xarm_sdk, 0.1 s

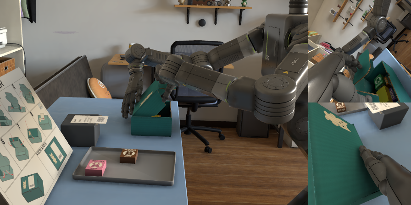R 517 -89 919, -57 9 -82, 58 75 -33, 28, tips 56 104 74, 26 141 100, 5 153 102, -17 145 97, -40 123 85. L 449 76 1025, 22 -53 -81, 8 84 -53, 64, tips 16 -9 125, 23 -88 126, 6 -88 125, -10 -41 63, -22 -39 57. Base. Camera 456 1343 1341, 2 -96 -27, -100 -3 3
right.set_servo_cartesian([517.5, -88.8, 918.9, -158.2, -28.6, 131.7])
right.set_gripper_position(251)
right.move_thumb(56.0, 103.9, 73.7)
right.move_index(26.4, 141.1, 100.1)
right.move_middle(4.5, 153.5, 102.0)
right.move_ring(-17.3, 144.9, 97.4)
right.move_little(-40.2, 122.6, 85.4)
left.set_servo_cartesian([449.2, 75.8, 1025.0, -146.9, 13.4, -176.8])
left.set_gripper_position(570)
left.move_thumb(15.6, -8.6, 125.4)
left.move_index(23.2, -87.9, 126.1)
left.move_middle(5.8, -87.9, 125.0)
left.move_ring(-9.7, -40.6, 62.7)
left.move_little(-21.6, -39.4, 56.7)
base.move(0.0, 0.0, 0.0)

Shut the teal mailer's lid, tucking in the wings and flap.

right.set_servo_cartesian([517.2, -89.1, 918.6, -158.2, -28.4, 131.9])
right.set_gripper_position(258)
right.move_thumb(56.0, 103.9, 74.3)
right.move_index(26.9, 143.5, 96.5)
right.move_middle(4.6, 153.3, 101.9)
right.move_ring(-18.0, 144.4, 97.3)
right.move_little(-39.7, 122.9, 85.2)
left.set_servo_cartesian([449.4, 77.0, 1034.6, -151.4, 5.9, -172.0])
left.set_gripper_position(490)
left.move_thumb(15.1, -11.6, 124.8)
left.move_index(23.7, -84.9, 125.6)
left.move_middle(5.8, -84.3, 125.0)
left.move_ring(-9.7, -40.6, 64.1)
left.move_little(-20.6, -39.9, 57.7)
base.move(-0.1, 0.0, 0.0)
